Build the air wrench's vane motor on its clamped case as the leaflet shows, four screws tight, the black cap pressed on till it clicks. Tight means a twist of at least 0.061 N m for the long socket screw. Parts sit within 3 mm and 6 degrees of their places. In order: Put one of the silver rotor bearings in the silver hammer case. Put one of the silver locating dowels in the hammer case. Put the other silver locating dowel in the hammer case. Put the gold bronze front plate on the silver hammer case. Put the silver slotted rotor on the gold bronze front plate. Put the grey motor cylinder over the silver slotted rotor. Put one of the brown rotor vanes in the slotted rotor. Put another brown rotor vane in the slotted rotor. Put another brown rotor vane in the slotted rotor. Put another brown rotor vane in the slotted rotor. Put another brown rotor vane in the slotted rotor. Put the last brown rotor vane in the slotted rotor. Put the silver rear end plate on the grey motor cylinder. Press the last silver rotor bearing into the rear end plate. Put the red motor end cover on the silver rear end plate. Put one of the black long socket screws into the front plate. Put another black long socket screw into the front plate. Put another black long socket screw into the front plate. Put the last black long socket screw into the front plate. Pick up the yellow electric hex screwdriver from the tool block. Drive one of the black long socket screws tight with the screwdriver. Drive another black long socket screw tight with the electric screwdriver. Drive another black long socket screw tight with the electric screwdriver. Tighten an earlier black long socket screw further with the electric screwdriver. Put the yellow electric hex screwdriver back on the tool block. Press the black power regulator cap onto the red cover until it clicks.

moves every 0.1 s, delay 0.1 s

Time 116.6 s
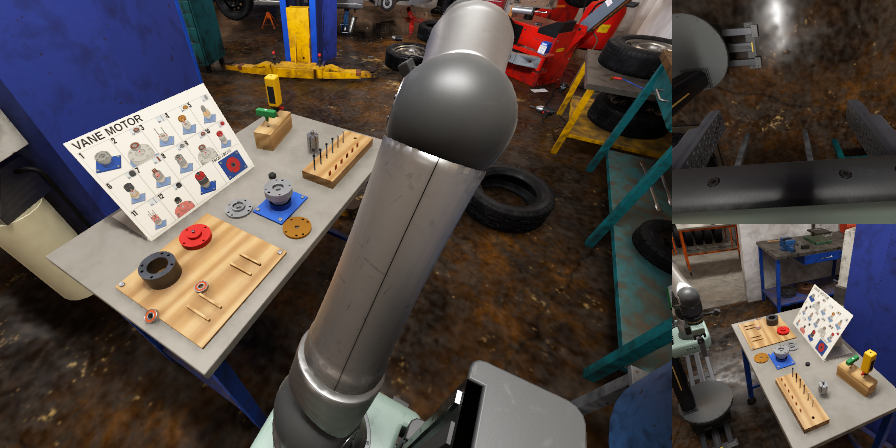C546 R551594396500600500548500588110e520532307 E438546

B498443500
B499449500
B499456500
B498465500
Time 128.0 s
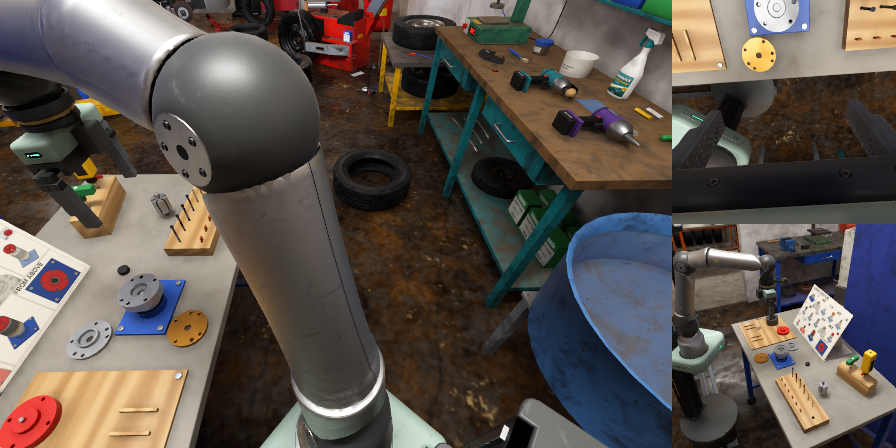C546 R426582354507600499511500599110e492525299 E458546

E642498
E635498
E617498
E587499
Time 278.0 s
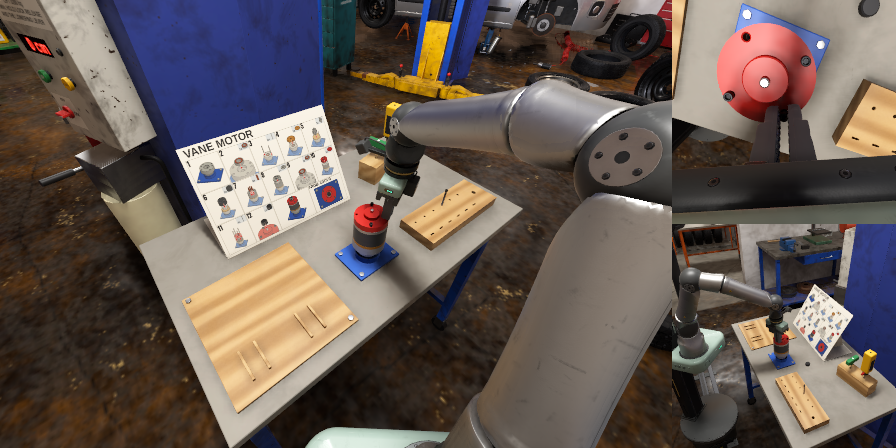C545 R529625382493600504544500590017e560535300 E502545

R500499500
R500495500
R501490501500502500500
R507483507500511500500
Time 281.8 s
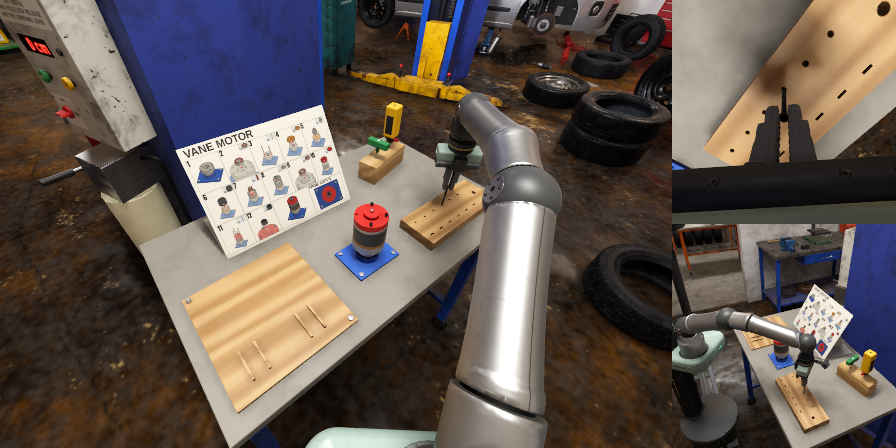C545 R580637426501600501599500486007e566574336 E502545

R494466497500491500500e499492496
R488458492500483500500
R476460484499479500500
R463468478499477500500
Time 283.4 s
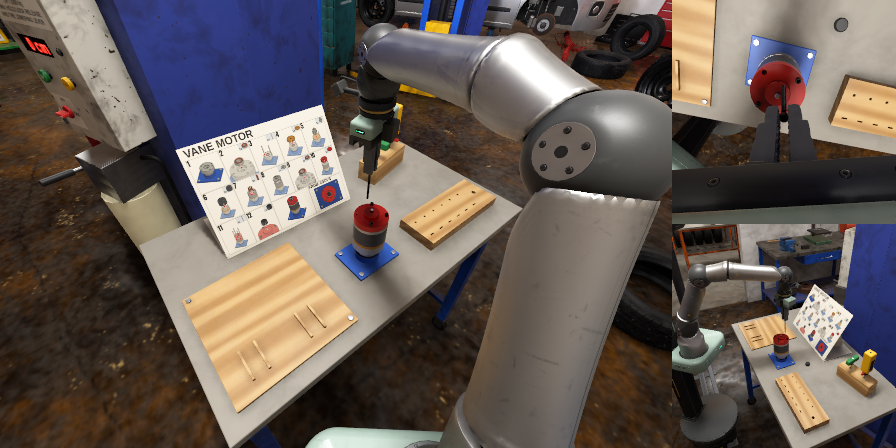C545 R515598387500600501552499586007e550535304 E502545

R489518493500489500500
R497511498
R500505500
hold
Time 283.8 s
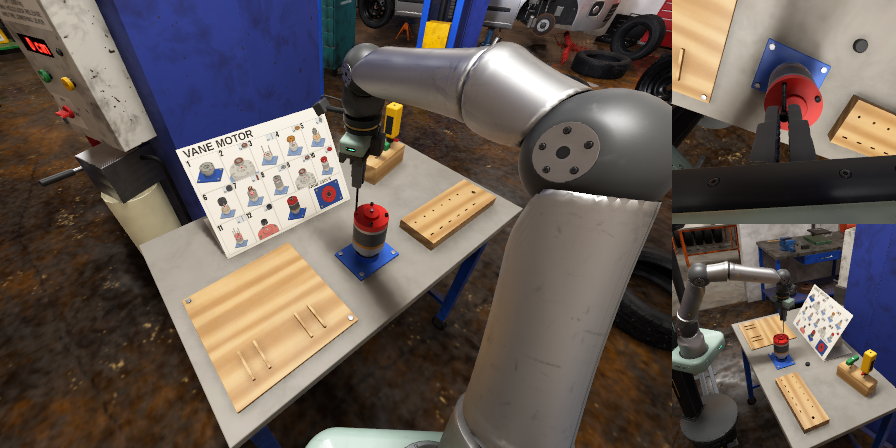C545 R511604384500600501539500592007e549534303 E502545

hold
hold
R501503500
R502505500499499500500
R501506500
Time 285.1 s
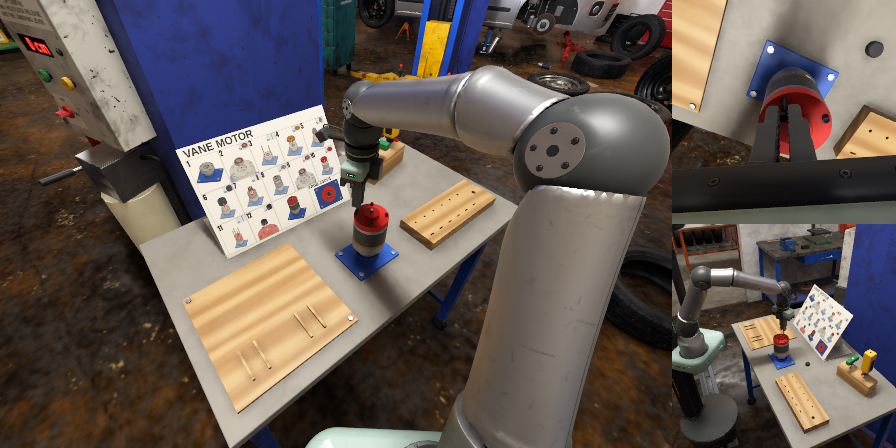C545 R511619384500600500539501592007e551537306 E502545

R500512500
R500506500
hold
hold
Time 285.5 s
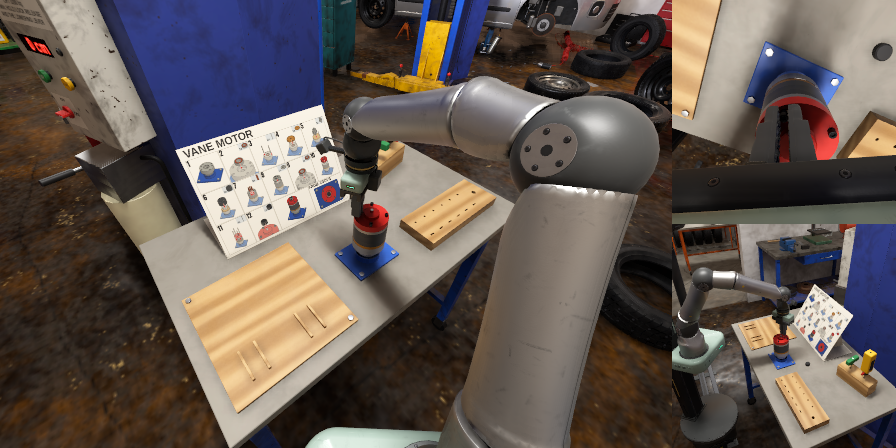C545 R511625384500600500539500592007e551538308 E502545

hold
R500500500500500499510
hold
hold
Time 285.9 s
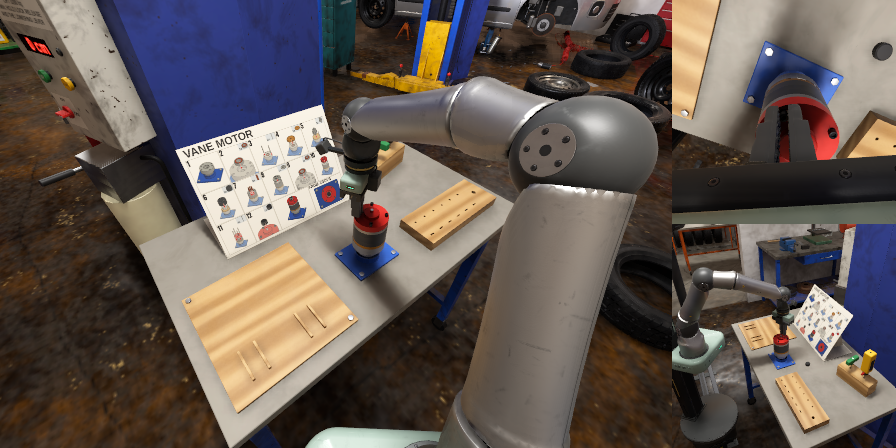C545 R511625384501600500539500592017e551538308 E502545

hold
R500497500
R500493500
R501482505504504503500
R502467514510511507500
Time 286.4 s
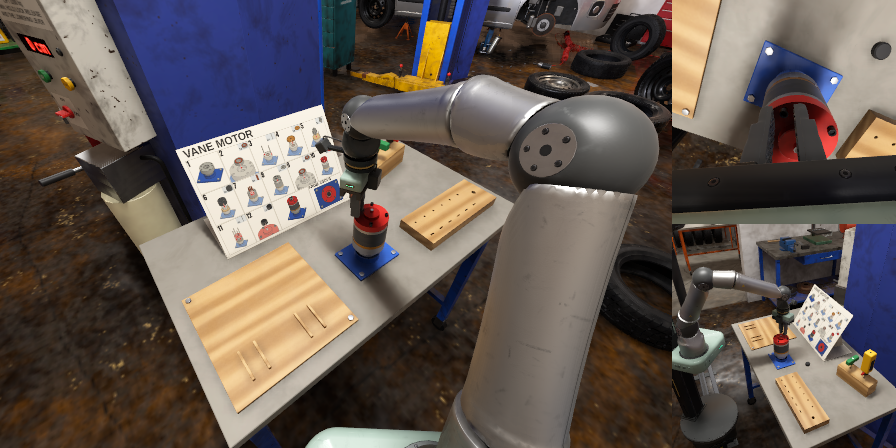C545 R511624384501600500539500592017e550537308 E502545

R507466528514515510540
R514480545515517511540e511501499
R519494556515517510540e514510512
R520500559515516510531
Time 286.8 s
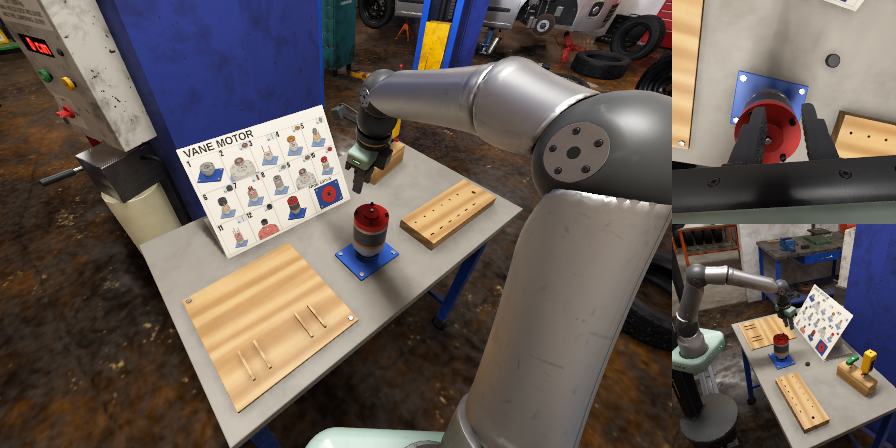C545 R516612400488597523561489579058e554536305 E502545

R519502559515515510500
R520503560514515509500
R520503559514515509500
R520503559515515509500
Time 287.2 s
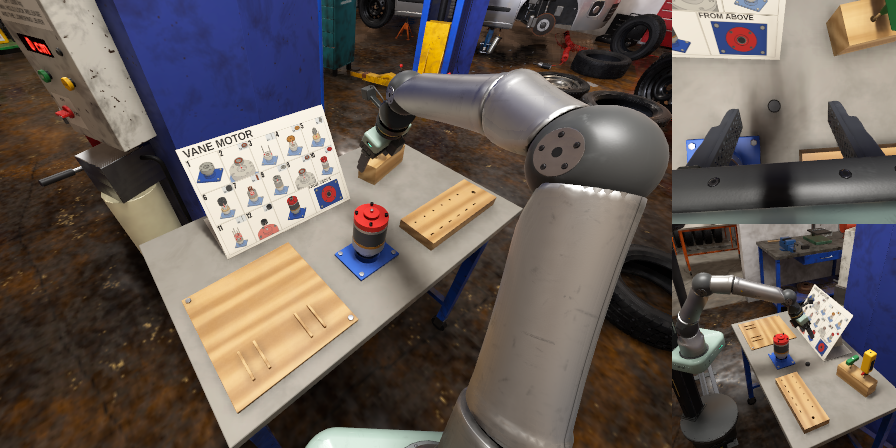C545 R525612426483587546579484559077e558544315 E502545

R521502559515516509500
R521502559515516510500
R522502559515515510500
R522502559515515509500
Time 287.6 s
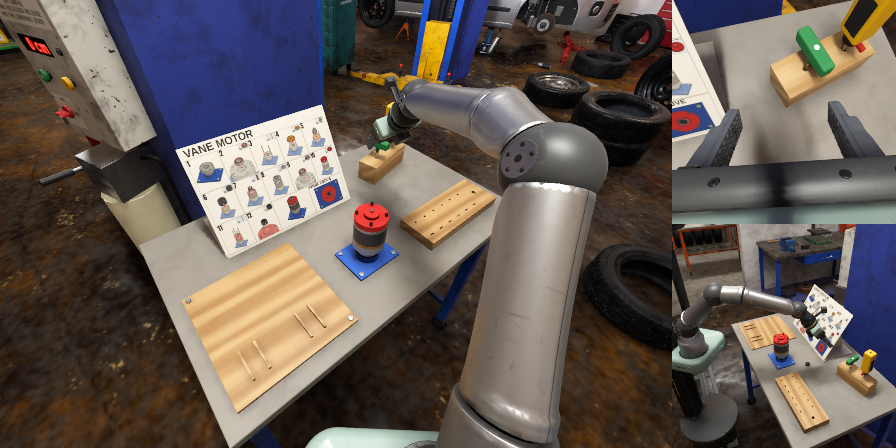C545 R533613449484574565591486538077e558552323 E502545

R521502558515515509500
R521502557515515509500
R519506548513514508500
R511514531510511506500
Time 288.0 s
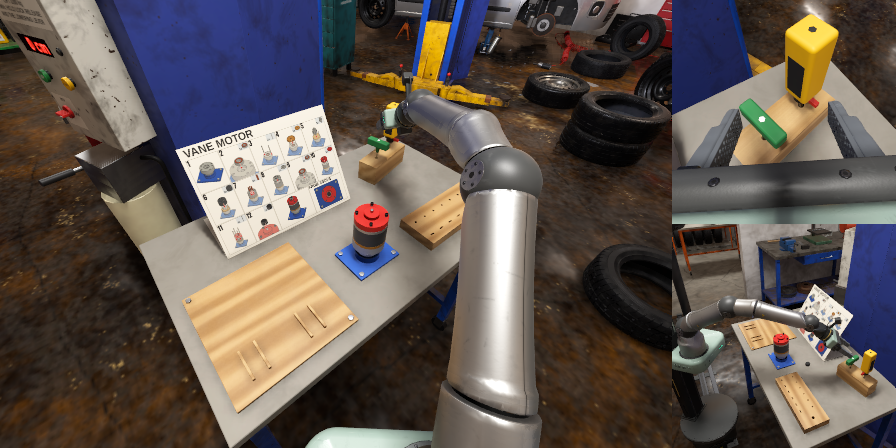C545 R545613477493555583599495511077e552573339 E502545

R505514515507507504500
R501507505504503502500
hold
R500500500
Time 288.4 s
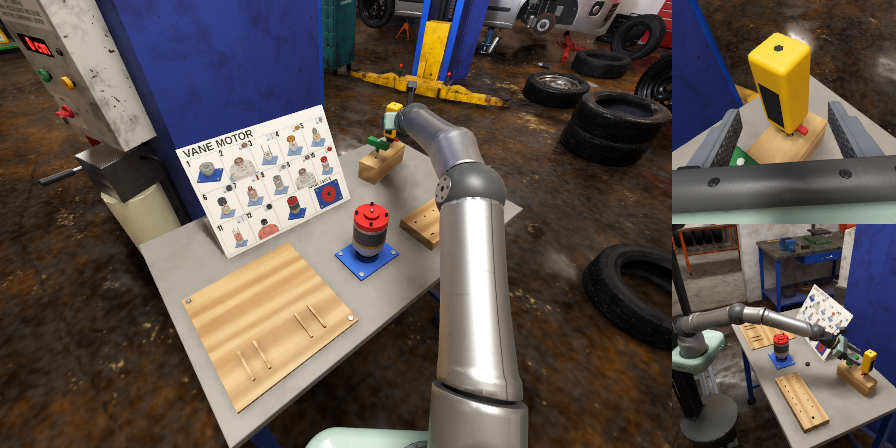C545 R547617483498547588600500502077e550576342 E502545

hold
R500502502503501500500
R500505505509501500500
R500507508515500500500
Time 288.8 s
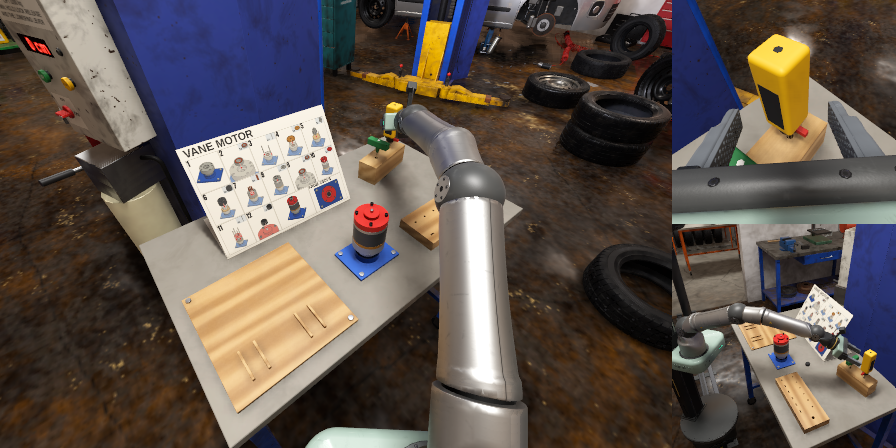C545 R547618484498543590600500502077e549577342 E502545

R500508511520500500500
R500508515519500500500
R499508521511500499500
R500507522505501500500
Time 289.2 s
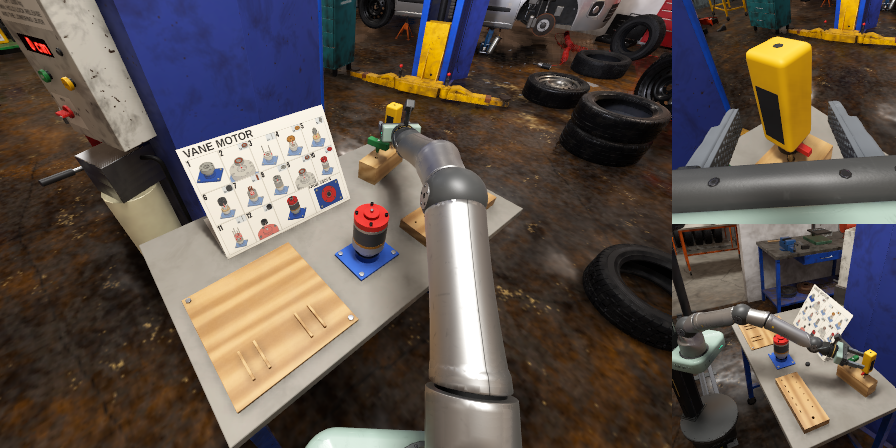C545 R547622490498519598600499502077e545586346 E502545

R499505518
R500502511
R502500505
R501500501500500500460
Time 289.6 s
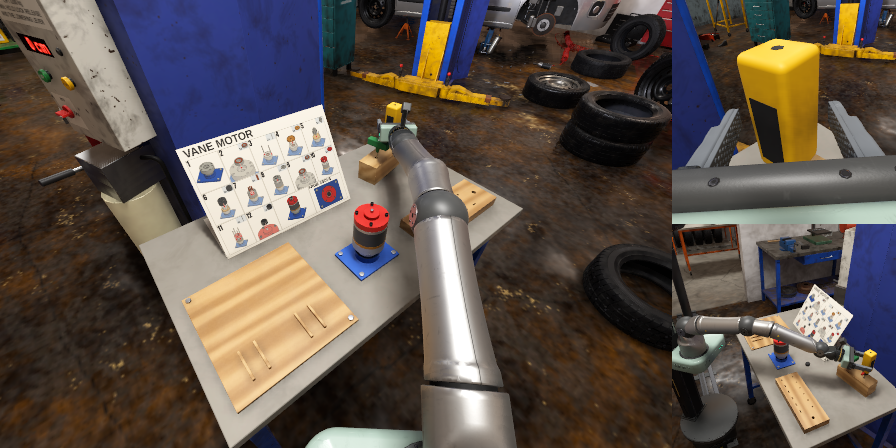C545 R547623496499517599600500501077e545598349 E502545

R500500500500500500460
R500500500500500500460
R500500500500500500490
R500500500500500500490
R500500500500500500490
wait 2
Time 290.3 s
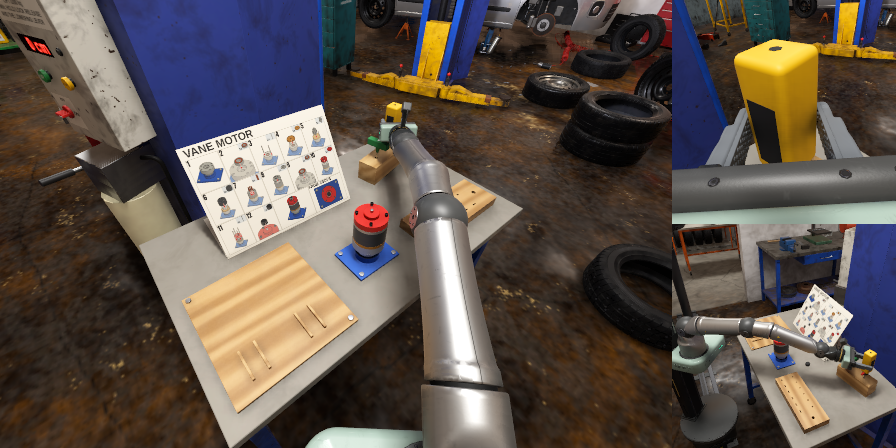C545 R547623496499517599600500501055e545598349 E502545

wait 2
R500490500
R500479500
R500468499
R499466499
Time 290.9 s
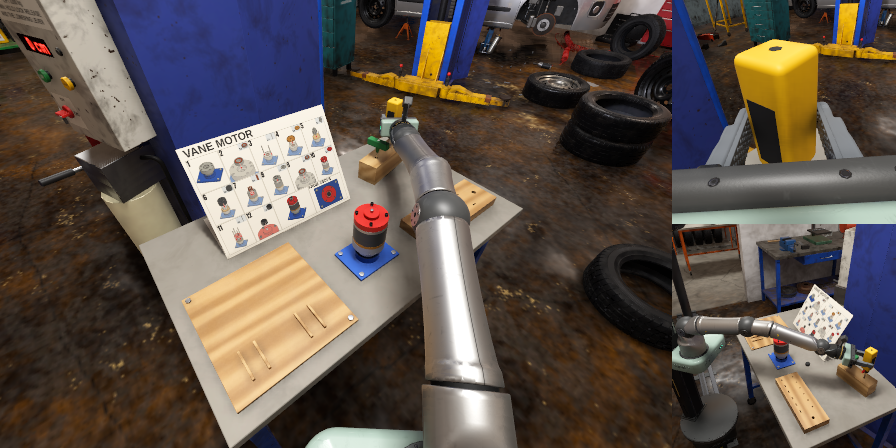C545 R547618496499517599600500501055e545596349 E502545

R499469500
R501476500
R501486500
hold
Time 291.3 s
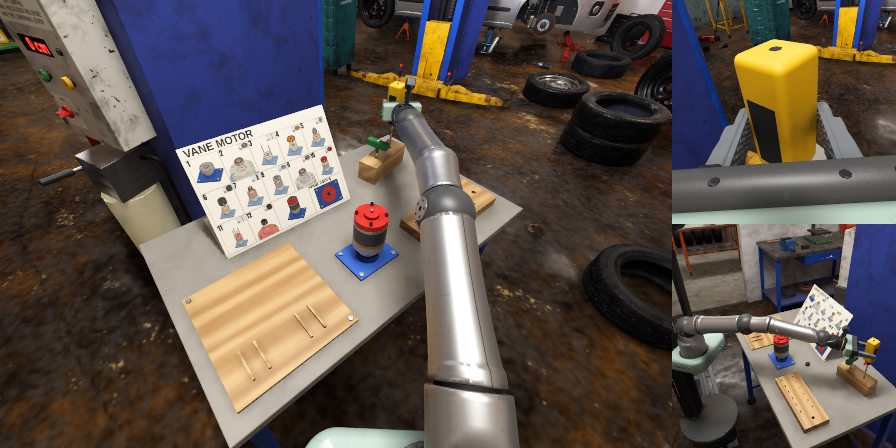C545 R547606496499517598600500501055e546592348 E502545

hold
hold
hold
R500498500
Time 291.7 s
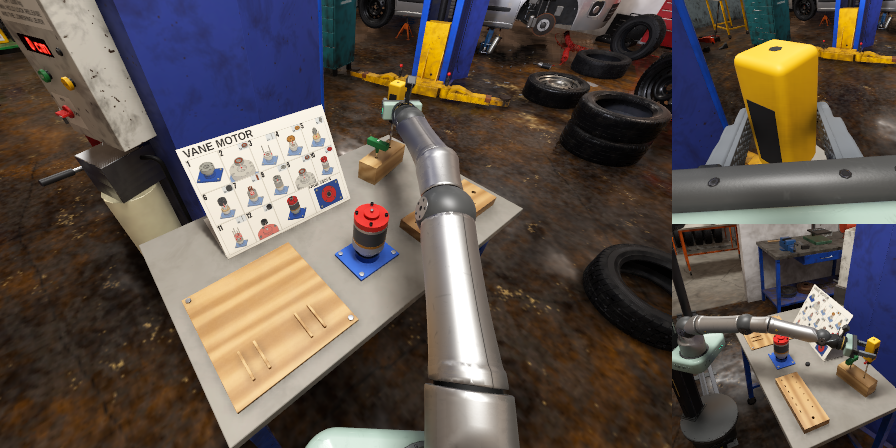C545 R547606496499517599600500501055e546592348 E502545

R500494499
R499479496500499500500
R497464492
R494462482500498500500
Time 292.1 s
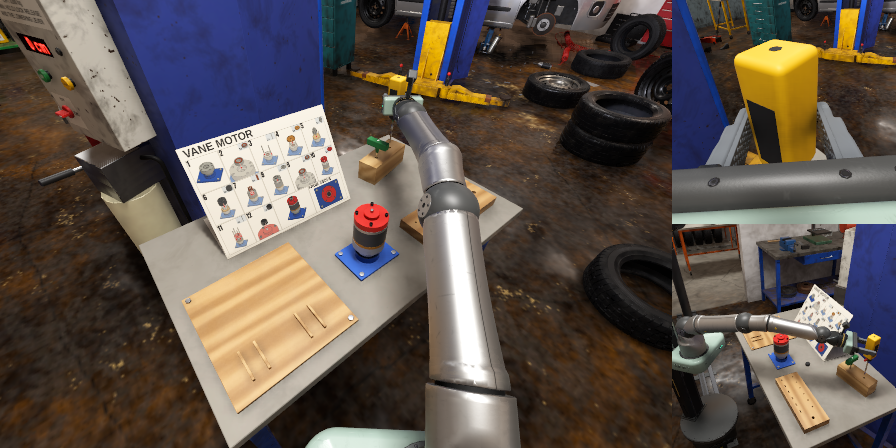C545 R546597495498517599600500502055e547587346 E502545

R492469472
R492473464500498500500
R488482456
R487490448500499500500e480442458
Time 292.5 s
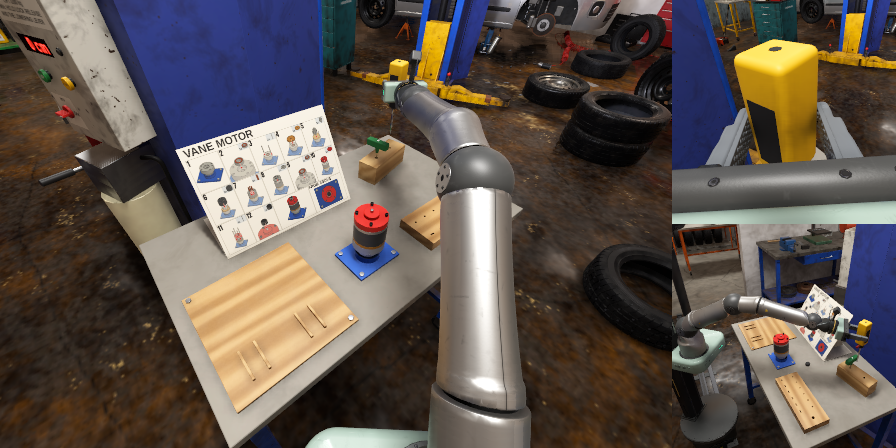C545 R542586479495517598600500505055e545560332 E502545

R485492442500498500500e479447454
R485493440e484454453
R484493440499499500500e488461452
R483494440499498500500e490467452
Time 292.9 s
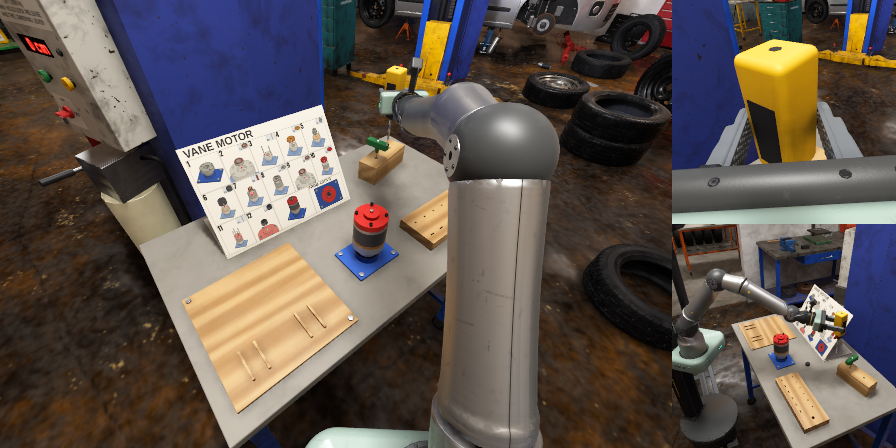C545 R536583453493517598600500507055e538539311 E502545

R483494440
R483493440500498500500
R483493440500498500500
R484494441500498500500
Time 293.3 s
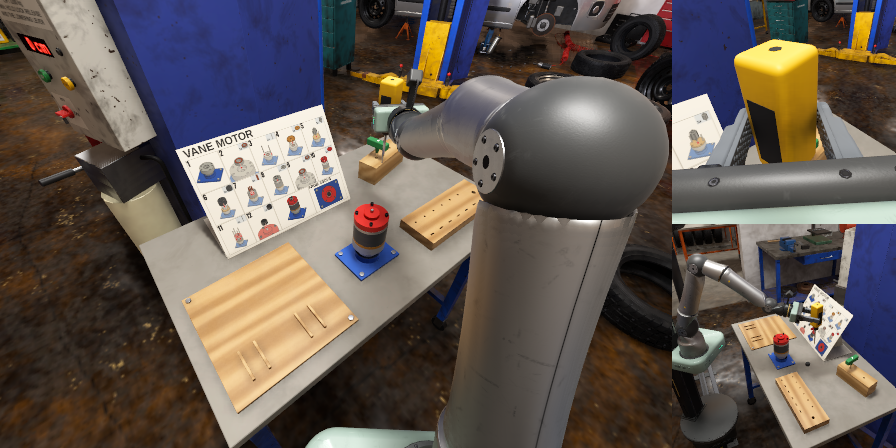C545 R529580425491517598600500509055e535527288 E502545

R482493441500497500500
R483495442
R485502451499498500500
R488509465
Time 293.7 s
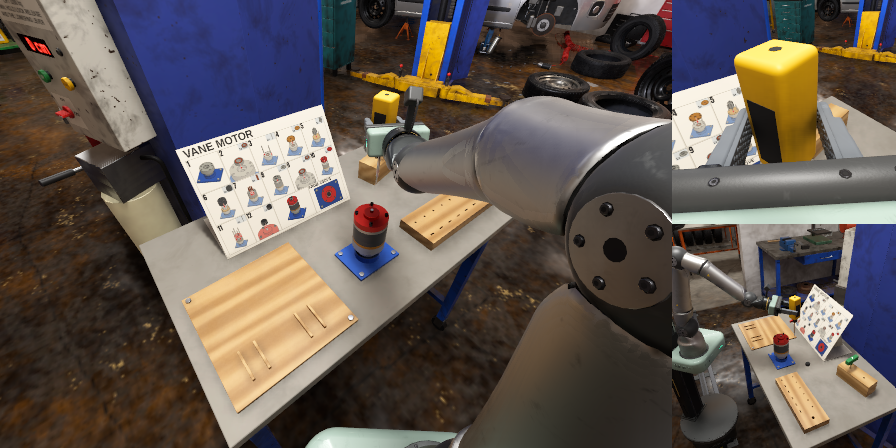C545 R522578401488517598599500512055e536522266 E502545

R493515482
R497515495500499499500
R499510501
hold
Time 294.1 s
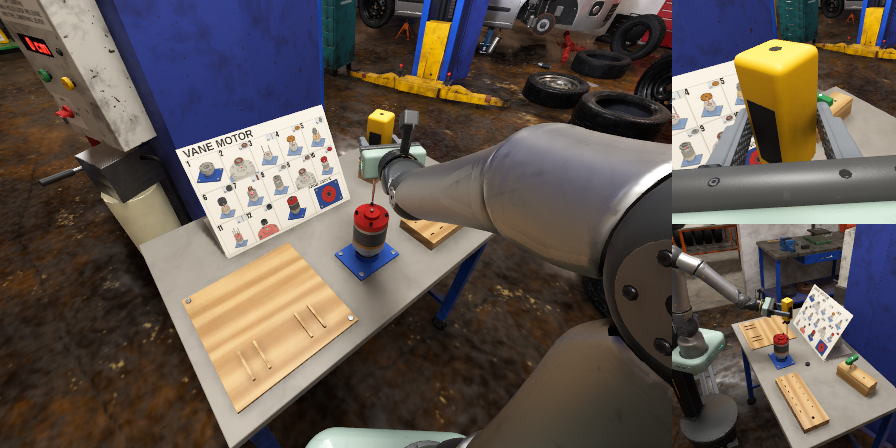C545 R521584396487518598599500513055e536522265 E502545

hold
hold
R499491501
R500483501500500501500
R500480500499500501500
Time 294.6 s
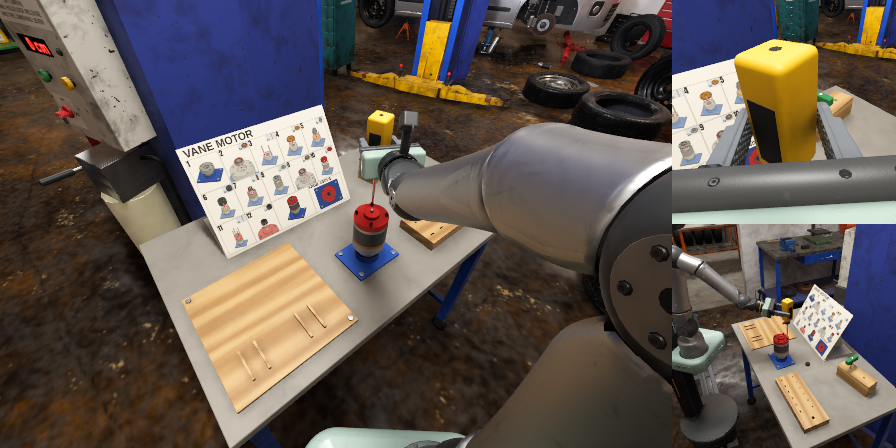C545 R520583396487518598599500513055e536522264 E502545

R500482500
R499494499
R500506499
R500507500
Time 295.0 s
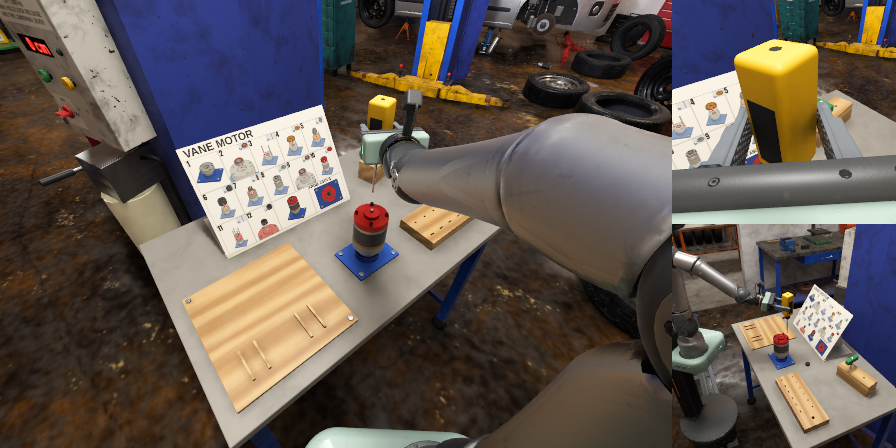C545 R520577396487519597599501513055e537521260 E502545

hold
hold
hold
R495498498
R491498496
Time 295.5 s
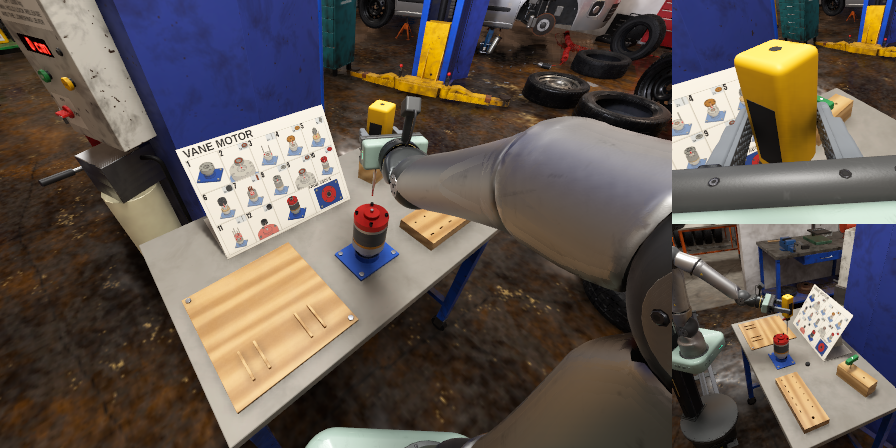C545 R520579396487519597599501513055e536521261 E502545

R492502496
R496506497
R498507499
R499505500
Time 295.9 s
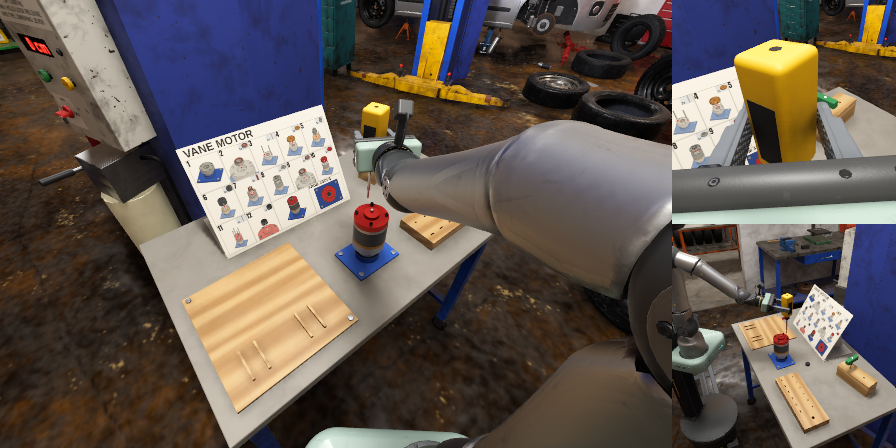C545 R517580394487519597599501513055e536522261 E502545

R500504500
R500503500
hold
R500500500
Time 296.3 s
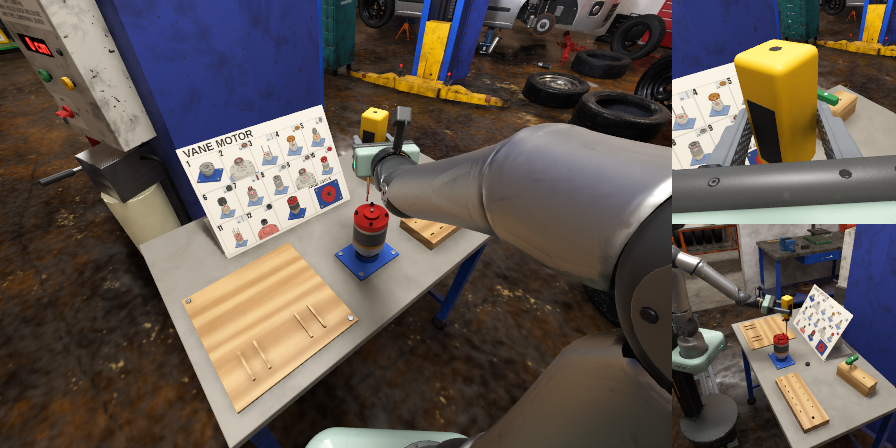C545 R517582394487519597599501513055e536522262 E502545

hold
hold
R500501499
R500502499
R500502500
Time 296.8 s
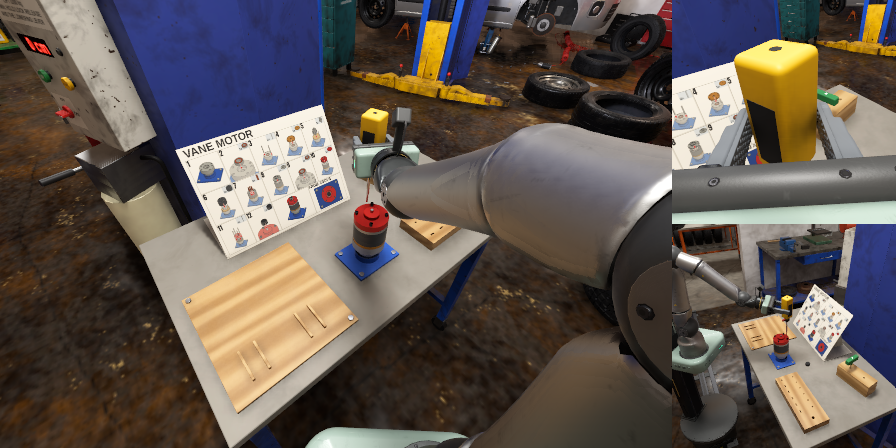C545 R517583394487519597599501513055e536522263 E502545

hold
hold
hold
R500501500
R500503500
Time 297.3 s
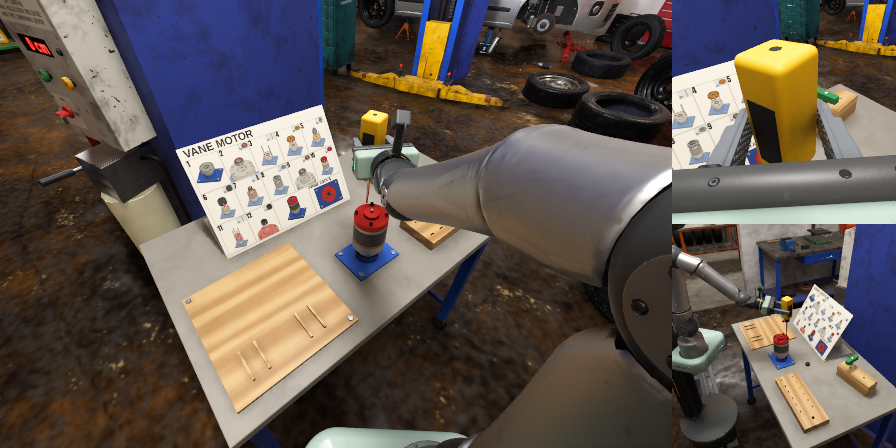C545 R517583394487519597599501513055e536522263 E502545

hold
hold
hold
R500501500
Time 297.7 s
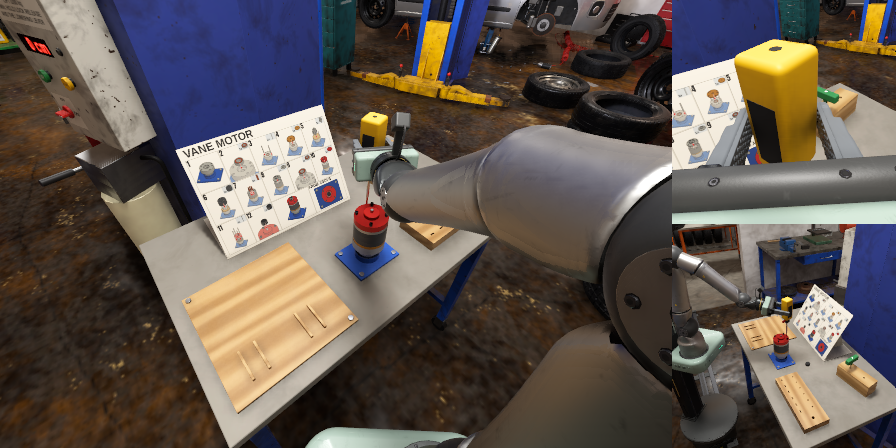C545 R517584394487519597599501513055e536522264 E502545

R500503499
hold
R500500500
hold
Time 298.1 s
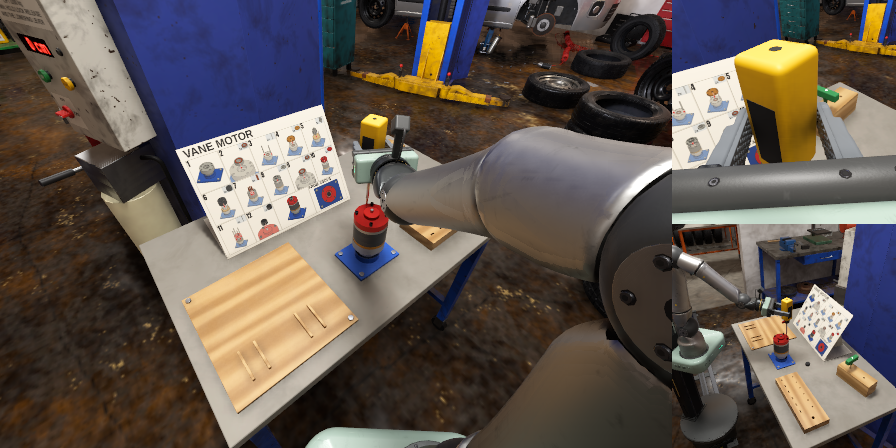C545 R517585394487519597599501513055e536522264 E502545

hold
R500494500
R501490500
R504493501
R507497502
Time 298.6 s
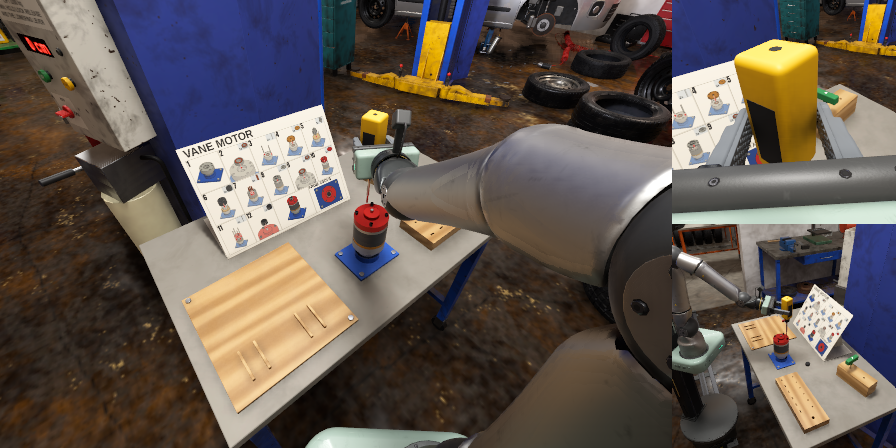C545 R518583395487519597599501513055e536522263 E502545

R507499503
R507499503
R505500502
R502502500
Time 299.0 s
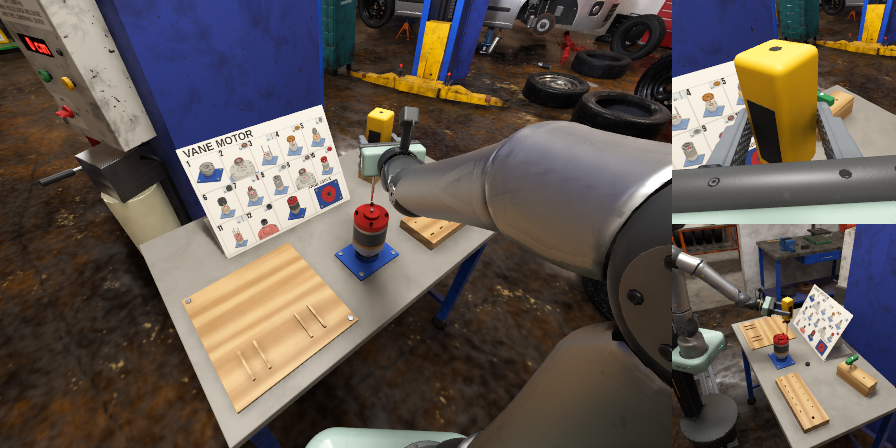C545 R520583396487519597599501513055e536522263 E502545

R500503499
R499503500
R500502500
hold
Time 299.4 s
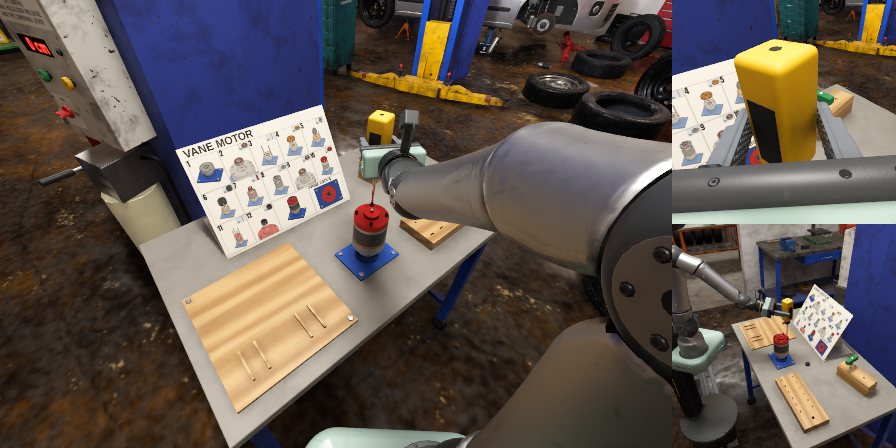C545 R520584396487519597599501513055e536522265 E502545

hold
hold
R499502500
R499504500499500499500
hold
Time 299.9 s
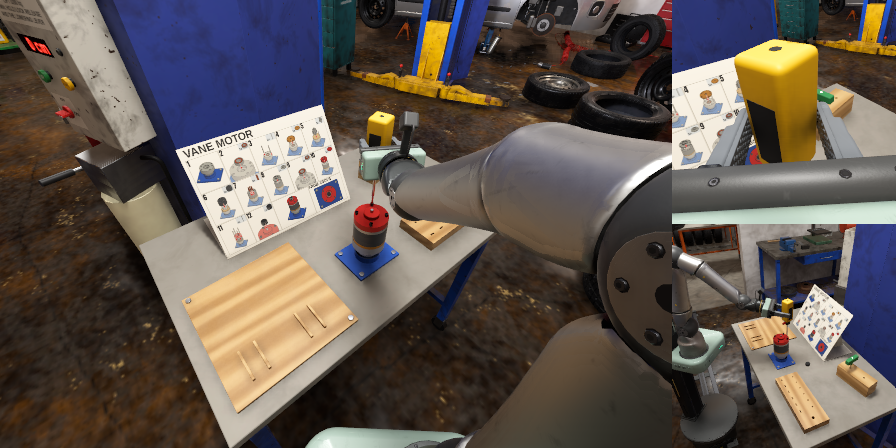C545 R520585396487519597599500513055e536522265 E502545

hold
R501502499
hold
hold
R501502500499500500500
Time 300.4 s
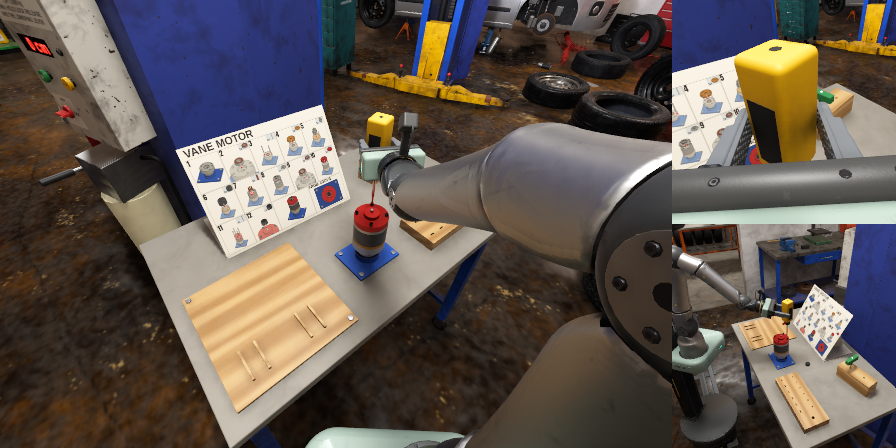C545 R520585396487519597599500513055e536522265 E502545

hold
R501503500
hold
hold
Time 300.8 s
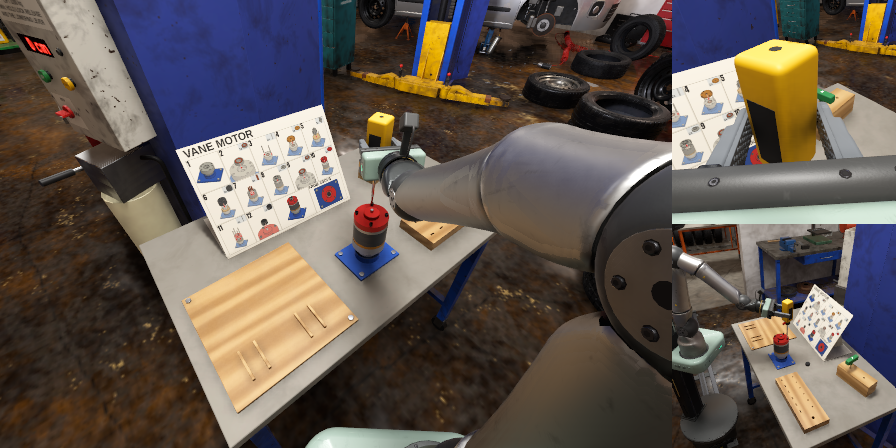C545 R520585396487518597599501514055e536522265 E502545

hold
hold
hold
hold
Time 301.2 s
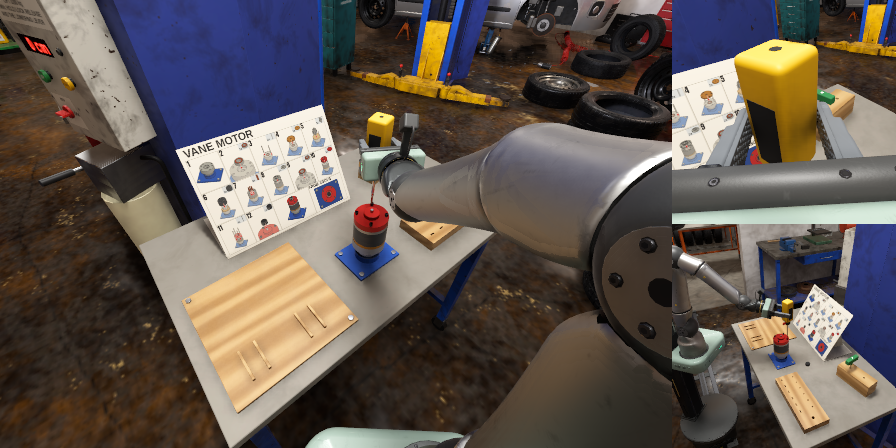C545 R520585396487518597599501513055e536522266 E502545

hold
hold
R500499499
R500498499500500500500
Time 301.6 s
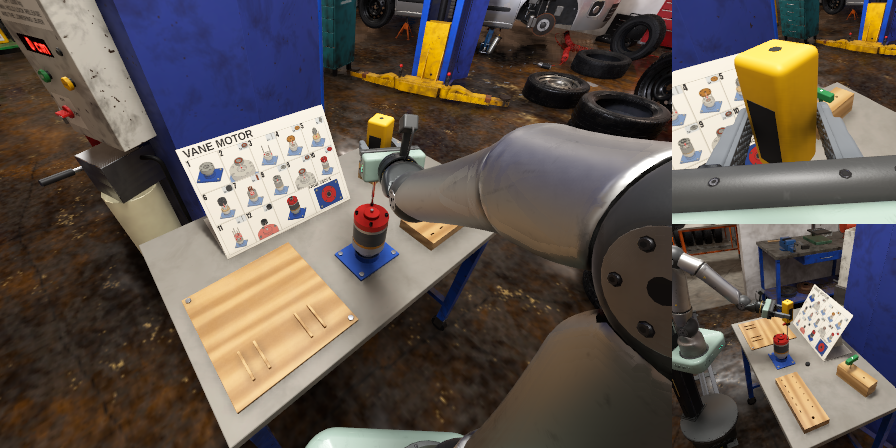C545 R521586396487519597599500513055e536522265 E502545

hold
R500498500
hold
hold
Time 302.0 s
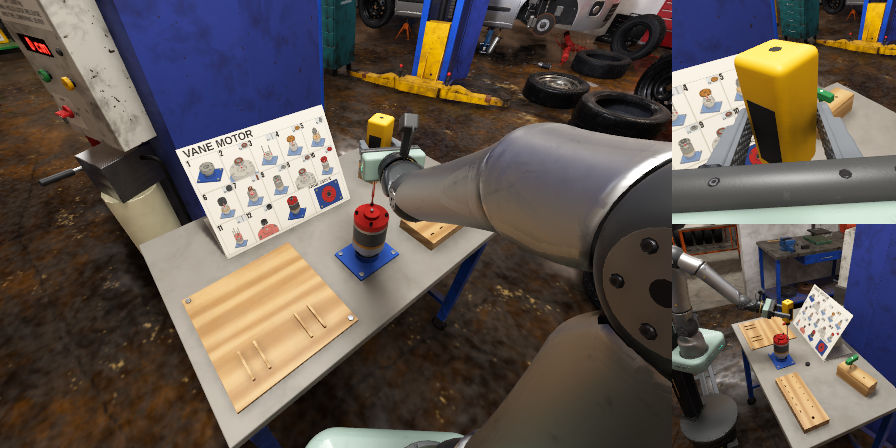C545 R521585396487519597599500513055e536522265 E502545

R500494499
R500490499
hold
R500499500
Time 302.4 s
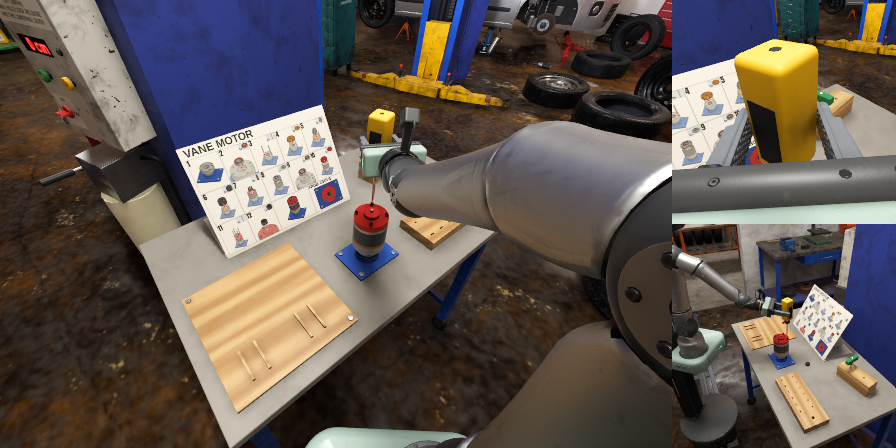C545 R521583396487519597599500513055e536522264 E502545

R500502501
R500503500
R500504500
R500504500
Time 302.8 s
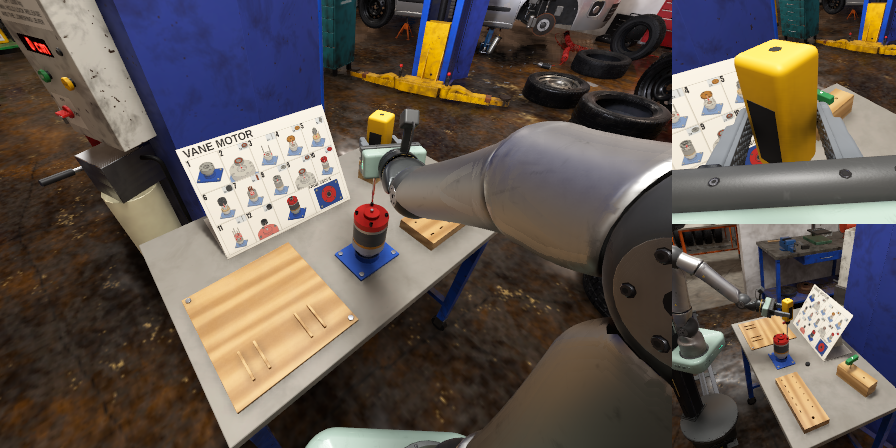C545 R521584396487519597599500513055e536522265 E502545

hold
hold
R500499499
hold
hold
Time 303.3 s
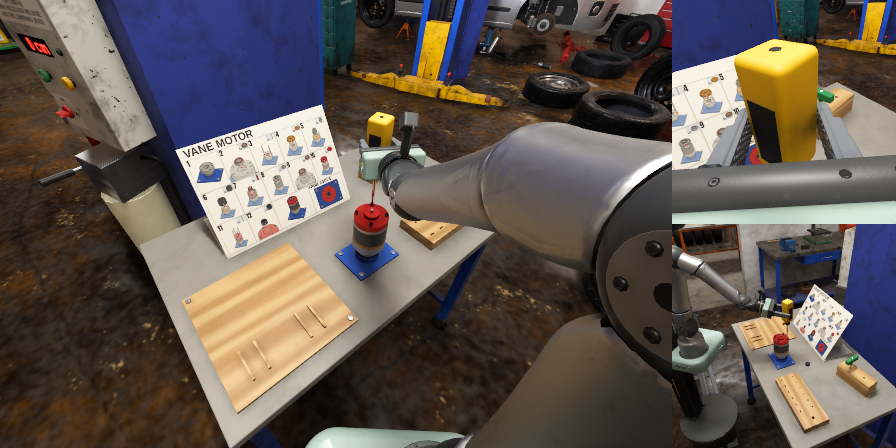C545 R521585396487519597599500513055e536522265 E502545

R500496500
R500493499
R502493498
R503496497
R502499498501500500500
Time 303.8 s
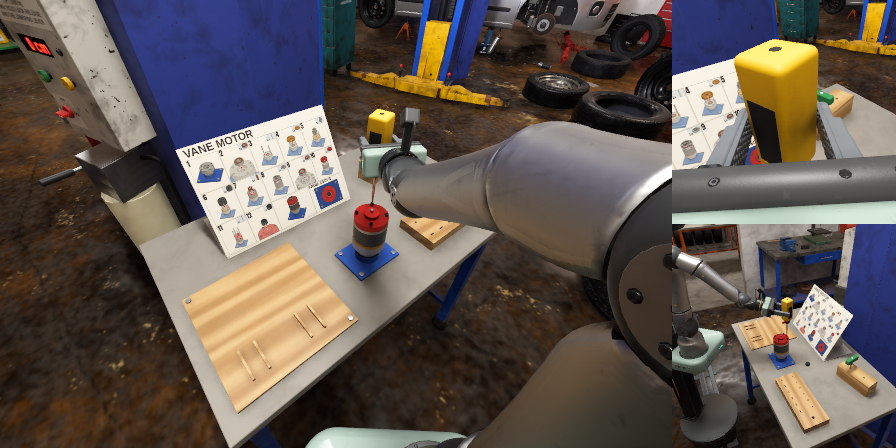C545 R521583395487519597599500513055e536522263 E502545

R500501499
R500503500
R500503500
R500504500
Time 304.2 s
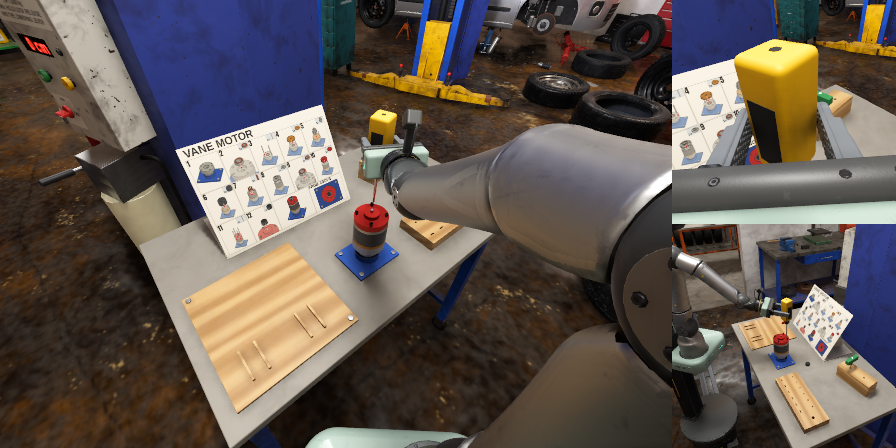C545 R521583395487519597599500513055e536522263 E502545

R500504500
hold
R500500499
hold
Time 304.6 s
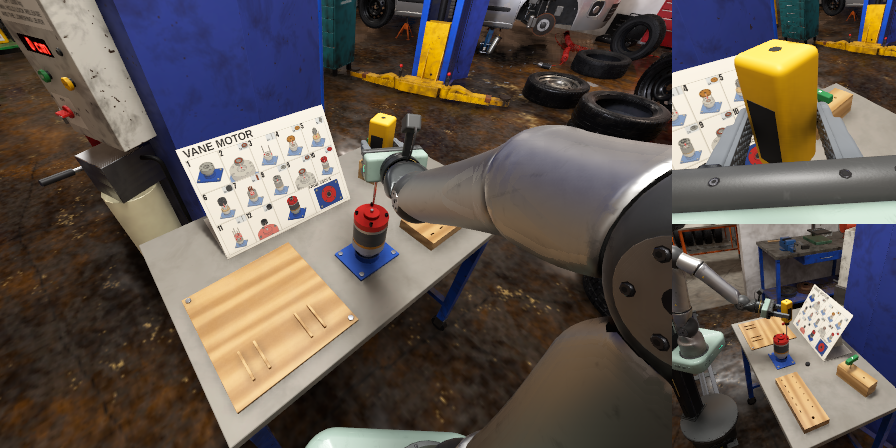C545 R521585395487518597599500513055e536522264 E502545

hold
hold
R500502500499500500500
R500503500
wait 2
R500503500499500499500
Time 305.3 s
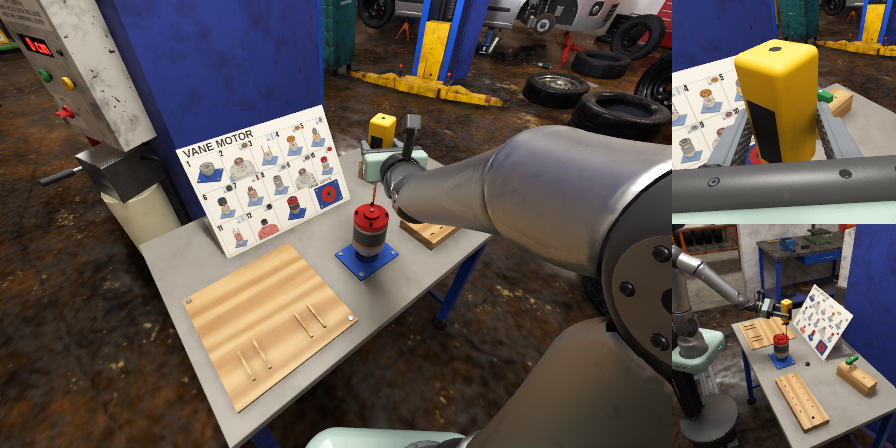C545 R521585395486519597599501514055e536522264 E502545

hold
hold
hold
hold
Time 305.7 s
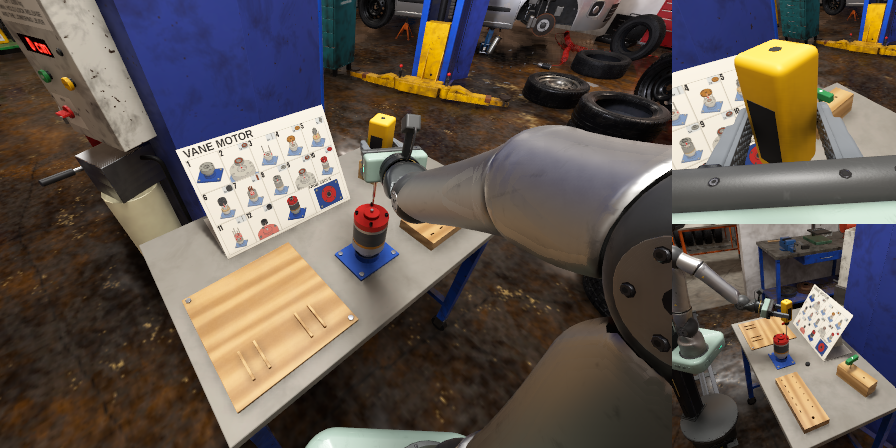C545 R521585395487519597599501514055e536522264 E502545

hold
R501502500
R501501500500500499500
R501500500
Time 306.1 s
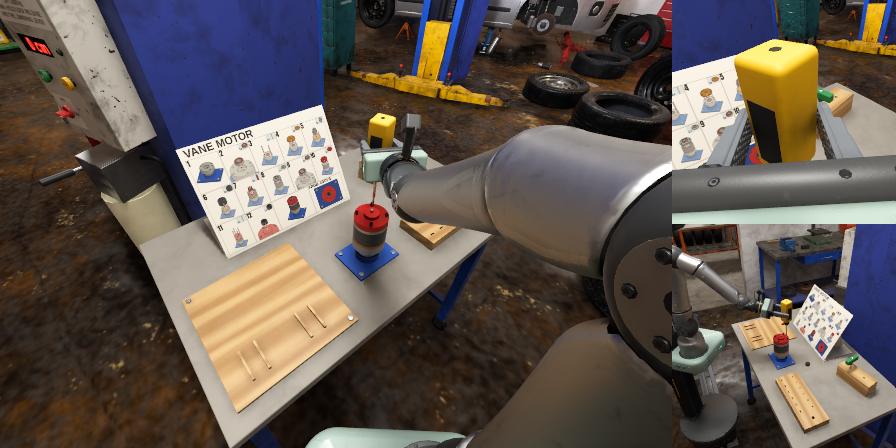C545 R521585395487519597599501514055e536522264 E502545

hold
hold
hold
hold
hold
